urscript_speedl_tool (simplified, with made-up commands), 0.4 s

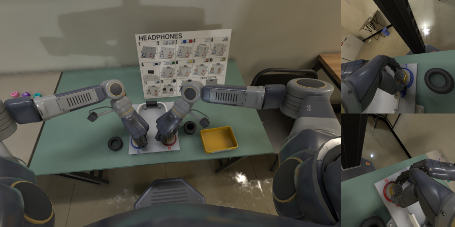R -7 613 242, 0 100 0, -82 1 -57, 36, tips 16 22 124, 24 72 125, 6 73 125, -10 41 57, -21 40 52. L -139 612 231, 0 100 0, -64 0 77, 35, tips 15 -21 124, 24 -72 125, 6 -71 125, -10 -41 57, -22 -41 52. Base. Head -5 60. Camera 1456, 0 87 50, 100 0 0

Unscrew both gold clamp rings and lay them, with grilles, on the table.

right: speedl(in_tool([-0.001, 0.003, 0.000, 0.00, 0.00, -1.96]), a=5)
right: rq_move(199)
right: set_thumb([0.000, 0.000, 0.000])
right: set_index([0.000, 0.000, 0.000])
right: set_middle([0.000, 0.000, 0.000])
right: set_ring([-0.002, 0.002, -0.001])
right: set_little([-0.001, 0.002, -0.002])
left: speedl(in_tool([0.001, -0.001, -0.001, 0.00, 0.00, -1.95]), a=5)
left: rq_move(200)
left: set_thumb([0.000, 0.000, 0.000])
left: set_index([0.000, 0.000, 0.000])
left: set_middle([0.001, -0.003, -0.001])
left: set_ring([0.000, -0.002, -0.005])
left: set_little([0.000, 0.000, 0.000])
set_base([0.000, 0.000, 0.000])
set_head([0.00, 0.00])
